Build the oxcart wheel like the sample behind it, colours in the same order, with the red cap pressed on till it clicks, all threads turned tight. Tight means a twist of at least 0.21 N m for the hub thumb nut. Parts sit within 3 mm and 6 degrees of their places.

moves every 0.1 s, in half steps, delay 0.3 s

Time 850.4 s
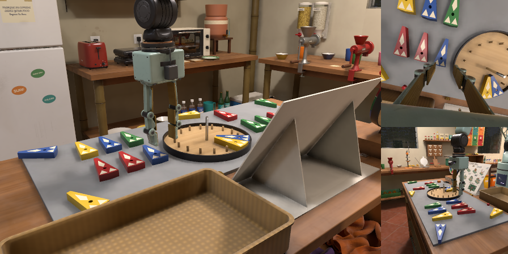C520 R477581465502600501573498568062e521395425

R394502458500512506500
R418512469500508506500
R445520480499506504500
R474522490
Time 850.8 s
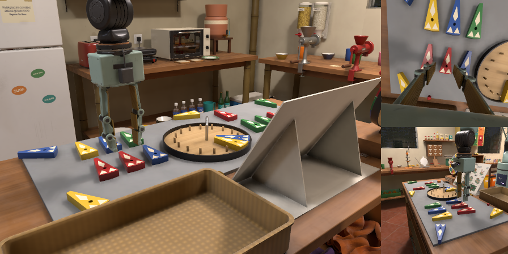C520 R451581455502600501580498561062e507402415

R490516498
R500508500
R502504501
hold
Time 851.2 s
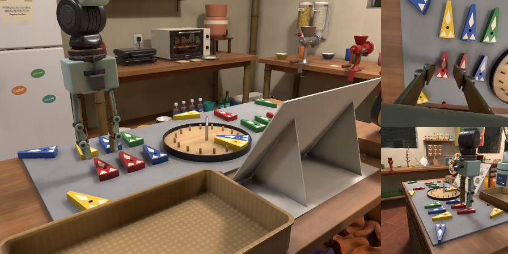C520 R438585449502600501582498557062e500408411

hold
hold
hold
R500504500
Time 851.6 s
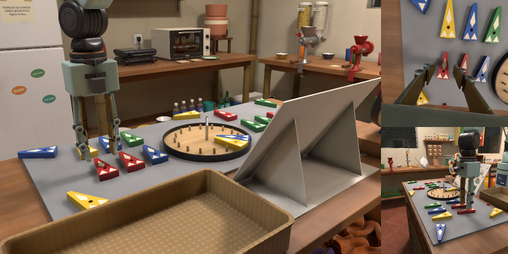C520 R438586449501600500582499557062e500408412

R501508498
R502516494499498502500
R503524493
R501528496
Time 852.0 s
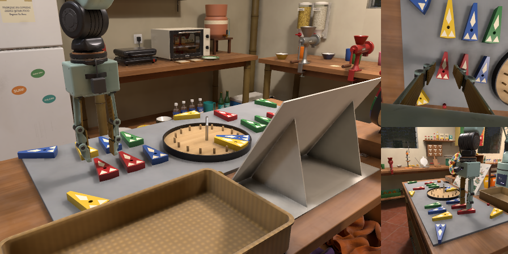C520 R438586449500600500582499557062e500408412

R501526498
R500516500
R500510500
hold
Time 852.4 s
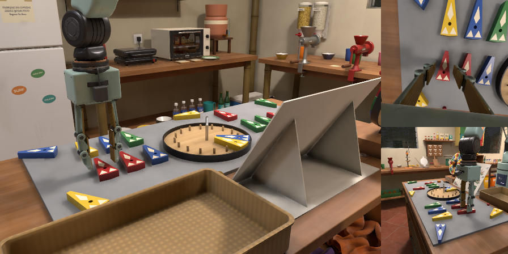C520 R438591448500600500582500557062e499411413

hold
R500500500500500500466
R500500500
hold
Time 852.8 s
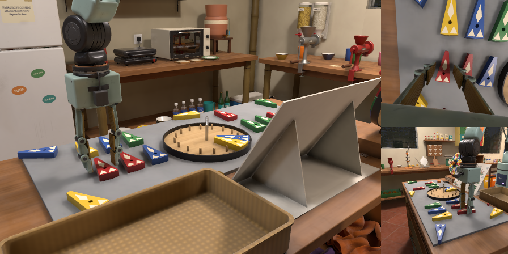C520 R438593448500600500582500557062e498413414

hold
hold
hold
hold
hold
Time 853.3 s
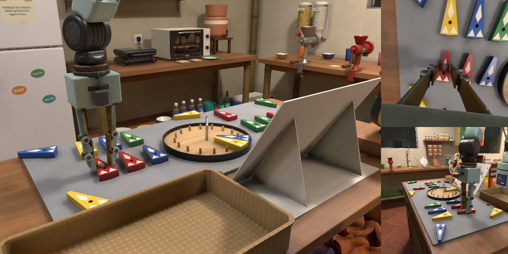C520 R438593448500600500582500557040e498413414

R500492500
R502482501
R508460501
R517442505
R542438514
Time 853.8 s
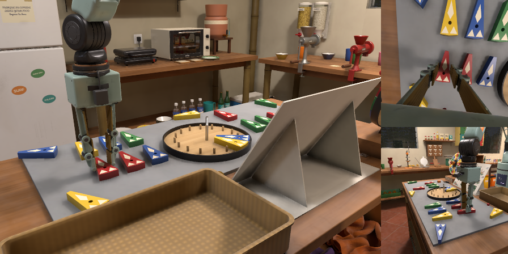C520 R438592448500600500582500557040e498412413

R566450524
R592472534499502497500
R608488541
R614500543499502497500
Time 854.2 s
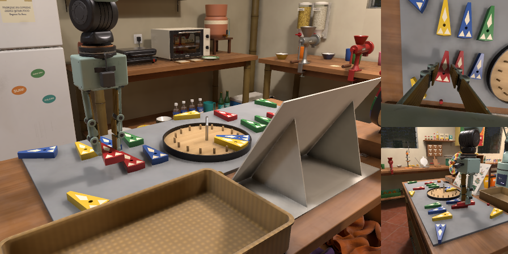C520 R445581450499600501582501558040e504403412

R617500542
R617500542500502496500
R616500544501504496500
R616500544
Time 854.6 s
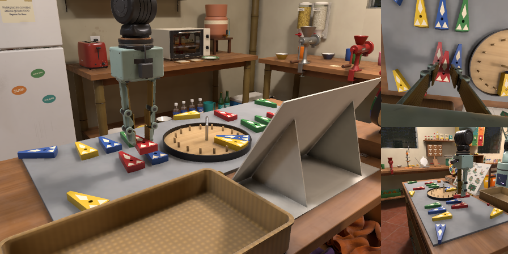C520 R468578459498600500583502556040e517394419

R617500542
R617500542500502496500
R616502544
R608502541500502496500
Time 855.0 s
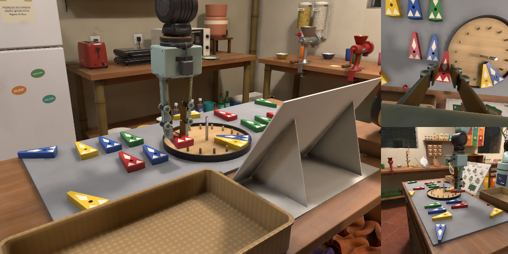C520 R493578469498600500583502555040e531389429

R597500537
R571502526
R545504516
R520516508
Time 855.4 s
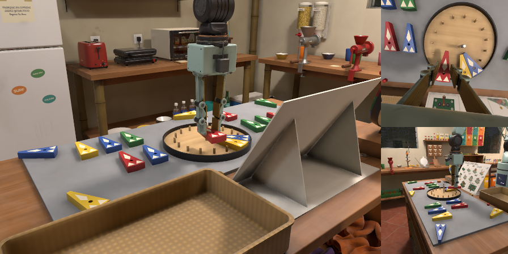C520 R517578477498600499584502554040e546386438

R505524504501502496500
R499524502
R500516500
hold
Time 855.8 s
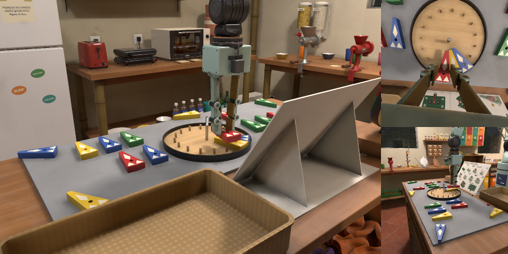C520 R526580481499600500584501554040e552386443

hold
hold
hold
R500502500
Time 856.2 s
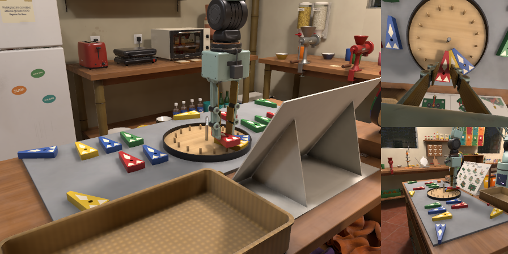C520 R526583481500600500585500553040e550389444

R500504500
R498508499
R498512499500498500500
R500516500
R500516500
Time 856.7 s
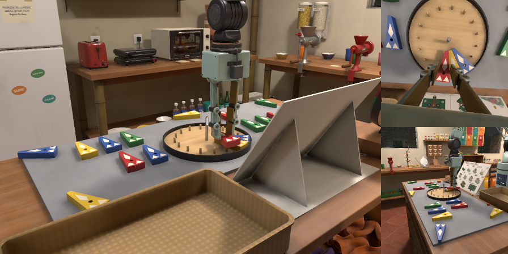C520 R526584481500600500585500553040e550389445

R500516500
R500514500
R500510500
R500504500
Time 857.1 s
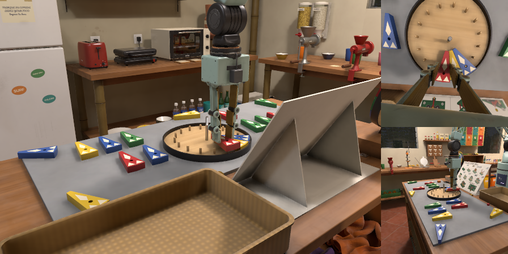C520 R526587481500600500584500554040e549392446

hold
hold
R500500500500500500522
hold
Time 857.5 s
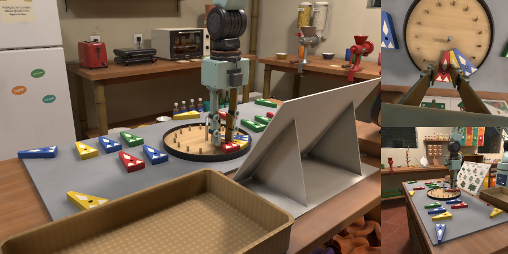C520 R526589481500600500584500554040e548393447

hold
hold
hold
hold
hold
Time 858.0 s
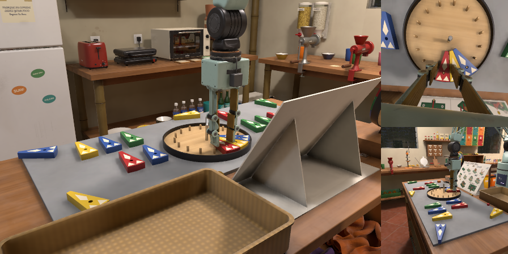C520 R526589481500600500584500554057e548393447

R501492498
R502482501
R504468506
R509462514
R522470537
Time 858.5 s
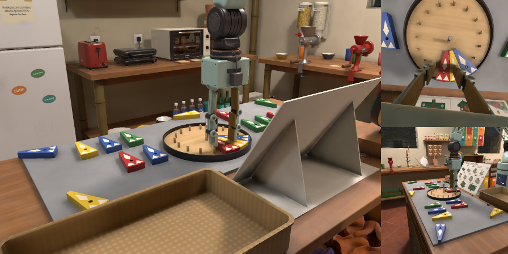C520 R526588481500600500584500554062e548393447

R535486559
R548500584500498500500
R557502596
R562498604500498500500
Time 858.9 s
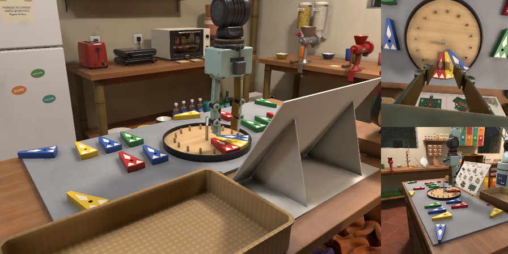C520 R529581486500600501584500554062e553388445

R563500607
R563502607503498499500
R562502604
R558500598505498498500
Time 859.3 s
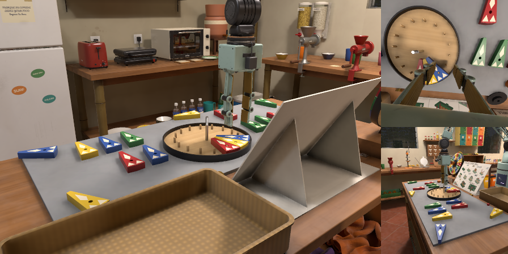C520 R542581507499600499583501555062e564392455

R553502588
R539512565
R524522542
R511520522
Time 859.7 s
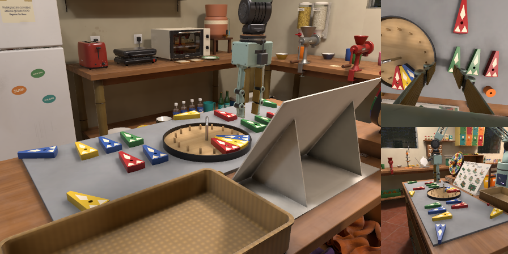C520 R554581529499600498582502557062e575399466

R503514508
R500508500
hold
hold
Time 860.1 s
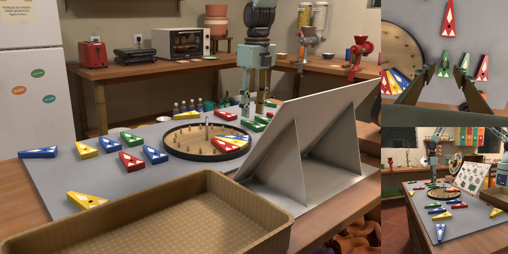C520 R559585537500600499583501557062e580404471

R500498500500498500500
hold
R500500500500500500500
hold
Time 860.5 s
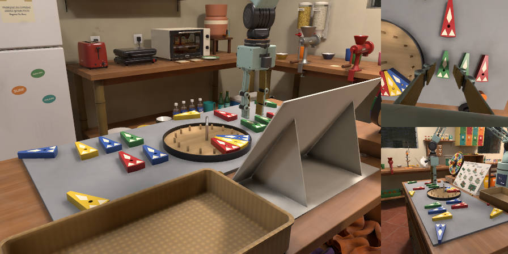C520 R559585537500600500582500557062e579405471

R500504500
R500508500
R500518500
R500524500
R500528500
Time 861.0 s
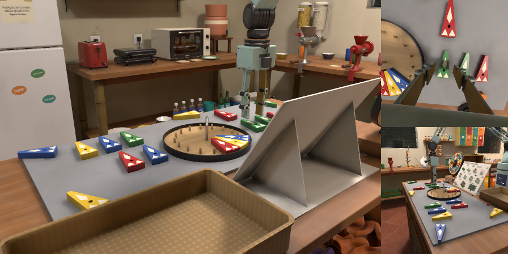C520 R559586537500600500582500557062e579405471

R500526500
R500518500
R500510500
hold
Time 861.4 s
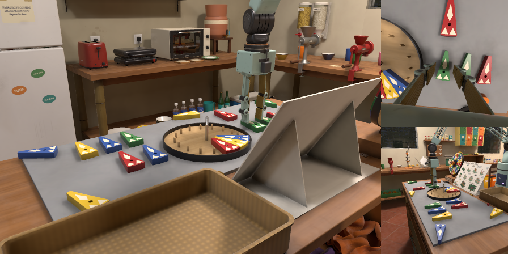C520 R559590537500600500582500557062e578408474

hold
hold
R500500500500500500466
hold
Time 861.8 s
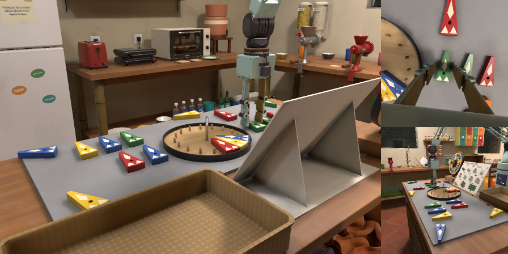C520 R559593537500600500582500557062e578410475

hold
hold
hold
hold
hold
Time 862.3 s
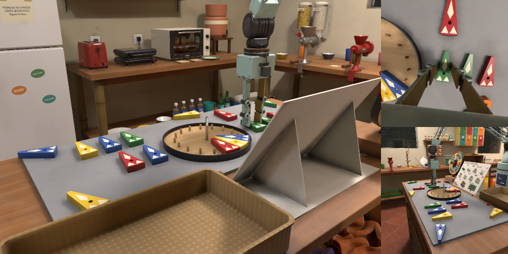C520 R559593537500600500582500557043e578410475

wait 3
R500494500
R500484500
R497464497
R492446488500502500500
R480432470500506500500
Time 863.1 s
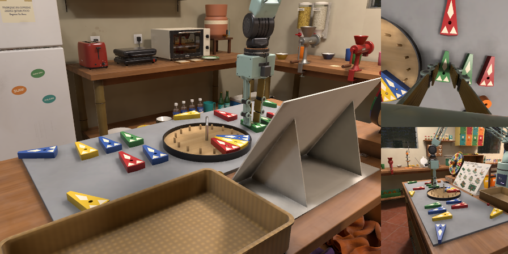C520 R559593537500600500582500557040e578410474

R467426452498510499500
R452426431498514499500
R439432415496518499500
R434446407496520499500
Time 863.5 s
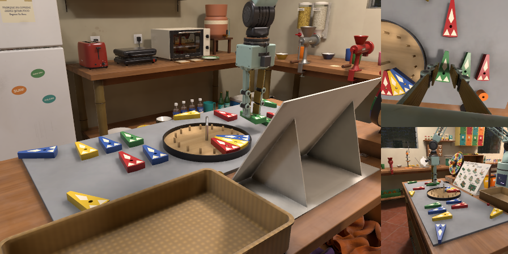C520 R557582534499600501583500555040e578401468

R433462404496520500500
R433482402495518502500
R433494402495520502500
R433502404496520500500
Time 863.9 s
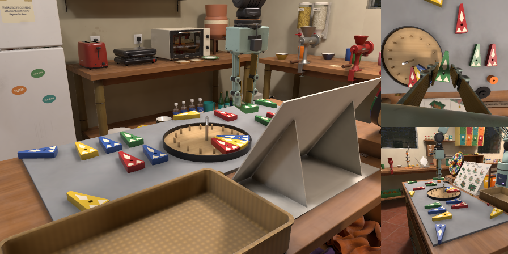C520 R545567517500600502590499544040e571386453

R432504406496520500500
R438508413496518500500
R445516422497516503500
R461530441497512503500
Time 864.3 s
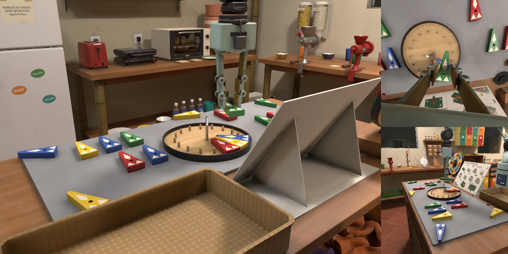C520 R531565496500600502595499530040e561380441

R474544464
R485554483497502501500
R496554494497502501500
R500546500
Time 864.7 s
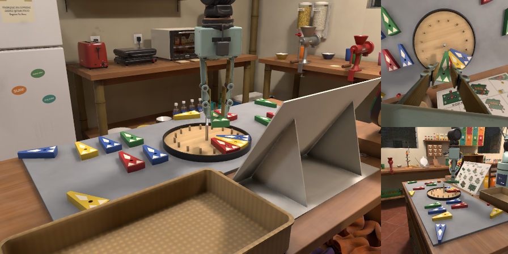C520 R519568480501600502598499518039e551379434

R500540500
R500526500
R500514500
hold
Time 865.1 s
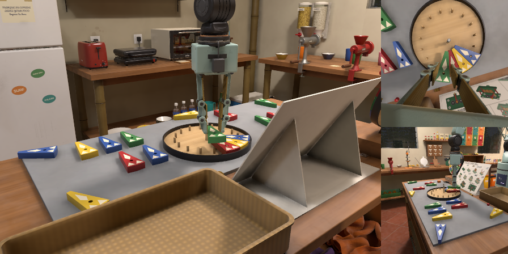C520 R518579478500600500599500517039e546387439

hold
hold
R500500500
R500504500
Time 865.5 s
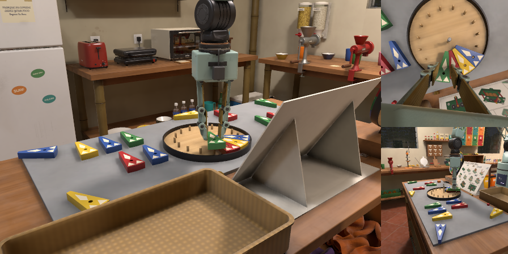C520 R518583478500600500599500517039e545390441

R500508500
R500512500
R500516500
R500518500
R500516500
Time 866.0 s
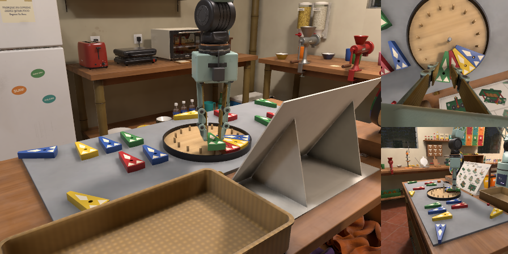C520 R518584478500600500599500517039e544390441

R500514500
R500510500
hold
hold
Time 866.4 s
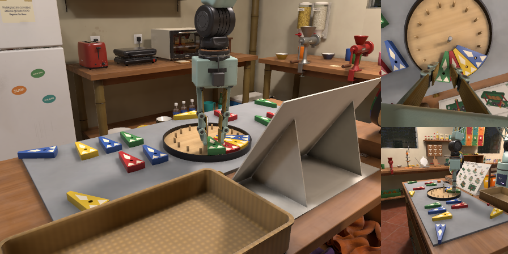C520 R517588478500600500599500517039e543393443

R500500500
hold
hold
R500500500500500500523
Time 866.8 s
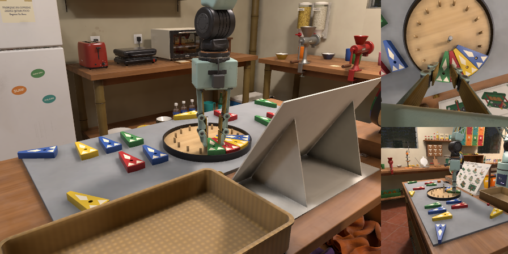C520 R517589478500600500599500517039e542394444

hold
hold
hold
hold
hold
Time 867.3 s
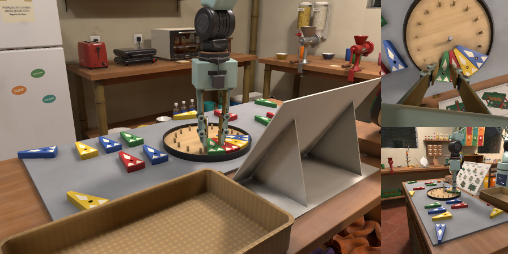C520 R517589478500600500599500517046e542394444

R500498500
R500488500
R500478500
R490466498500498500500
R475462497500494500500
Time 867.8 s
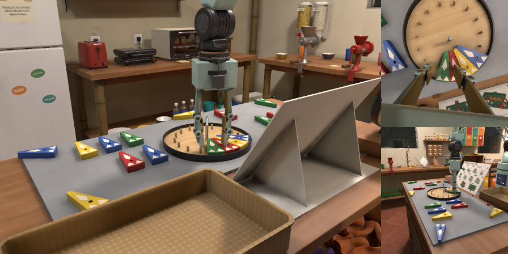C520 R517589478500600500599500517062e542394444

R443474492500484500500
R411490490498476499500
R385500486498472499500
R375500485500468500500
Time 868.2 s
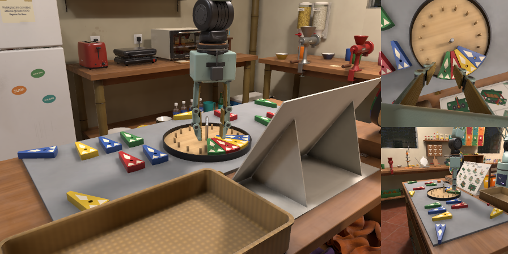C520 R515583477500600501598500519062e544389440

R373500484502468501500
R380504487501470503500
R408510489499476504500
R438520493500484504500
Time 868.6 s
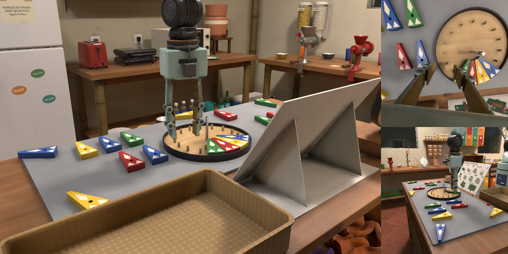C520 R492581475501600500592499539062e531393433

R468522498500492504500
R490518498
hold
hold
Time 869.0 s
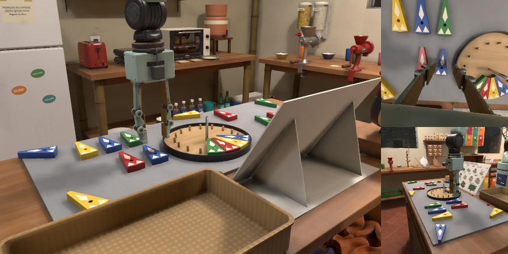C520 R472583472502600500583498555062e519400429

hold
R500500500
hold
R500504500
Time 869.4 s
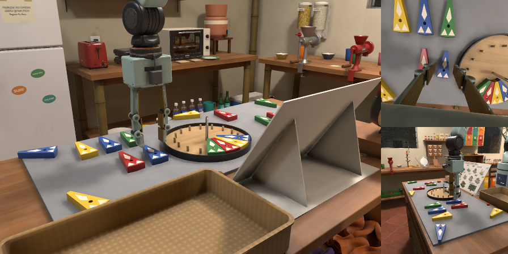C520 R470585472501600500583499556062e518402430

R500508500
R500516500
R501524498
R500528500
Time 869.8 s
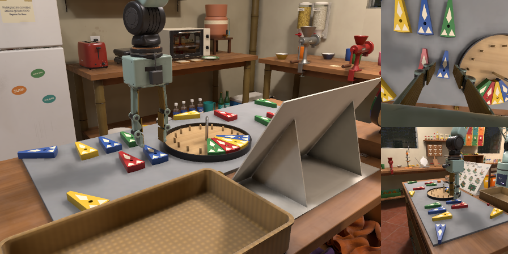C520 R470586472500600500583500556062e518402430

R500528500
R502518501
R500510500
hold
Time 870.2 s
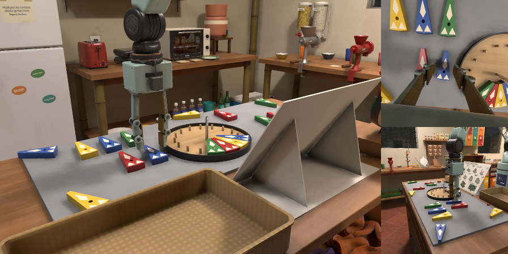C520 R470590472500600500583500556062e517405431

hold
hold
R500500500500500500466
hold
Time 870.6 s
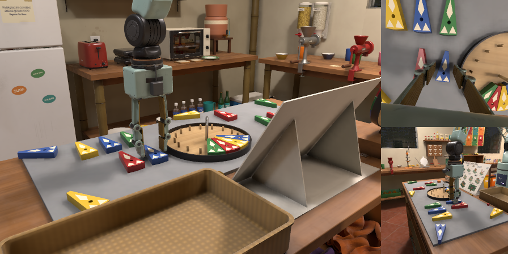C520 R470593472500600500583500556062e516407432

hold
hold
hold
hold
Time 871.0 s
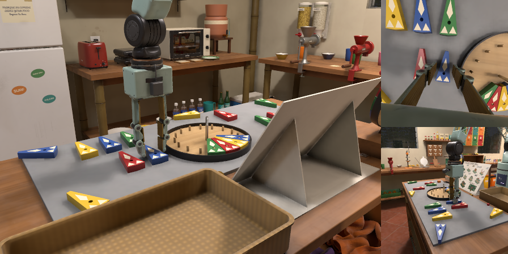C520 R470593472500600500583500556049e516407432

hold
hold
R500492500
R502482501
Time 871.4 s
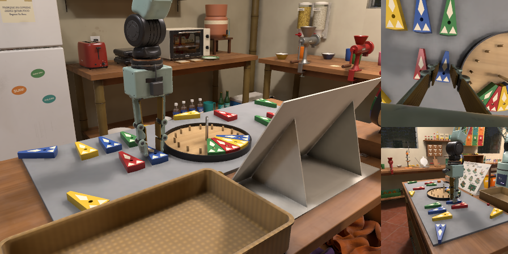C520 R470593472500600500583500556039e516407432

R508460501500504500500
R518442503500510500500
R543438504500526500500
R569450510498542499500
R595472514498556499500
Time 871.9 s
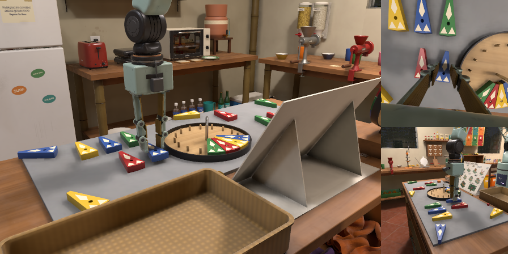C520 R471589472500600501584500555039e518404431

R609490518496566499500
R610498516498568499500
R602500515499562497500
R574502510500544496500
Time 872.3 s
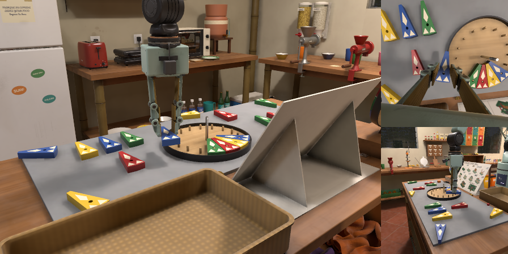C520 R485578474499600501596501528039e529392431

R546506508498528495500
R520516504500514496500
R506524500
R500524500501500498500
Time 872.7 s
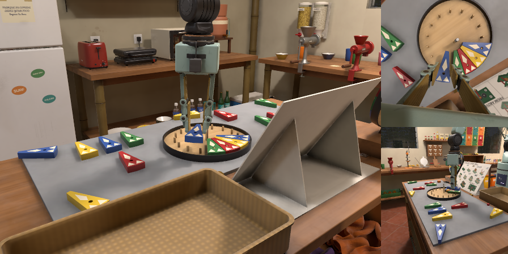C520 R506578477498600501599502484039e541388436

R500516500
hold
hold
R500500500
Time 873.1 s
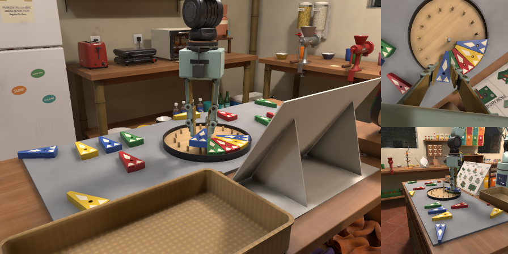C520 R509582478500600500597500478039e540391439

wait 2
R500502500
R500504500500498500500
R500508500
R500512500500498500500
